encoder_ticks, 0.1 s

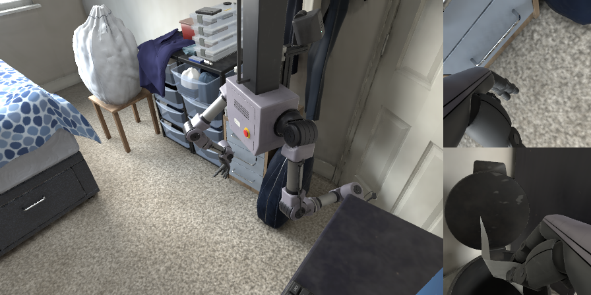R joints -11 11 92 -44 -94 144, 314 -507 445, 31 -47 -82, -66 -73 17, 0, tips 15 38 126, 20 48 125, 5 46 125, -12 43 56, -28 40 50. L joints -55 10 100 6 -50 19, -67 324 268, -65 -13 -75, -72 -23 66, 96, tips 15 12 123, 26 -105 124, 5 -106 125, -16 -106 122, -40 -102 103. Torso joints 120. Base. Camera -558 -842 1579, 31 70 -64, 90 -44 -4
1921,2178,3098,1551,979,3683,0,15,38,126,20,48,125,5,46,125,-12,43,56,-28,40,50,1425,2160,3183,2117,1478,2261,96,15,12,123,26,-105,124,5,-106,125,-16,-106,122,-40,-102,103,120,0,0,2048

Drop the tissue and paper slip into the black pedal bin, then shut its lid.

1934,2173,2982,1542,1046,3747,1,17,55,120,20,42,122,5,41,123,-12,42,57,-27,40,51,1425,2160,3183,2117,1479,2261,96,15,12,123,26,-105,124,5,-106,125,-16,-106,122,-40,-102,103,120,0,0,2048
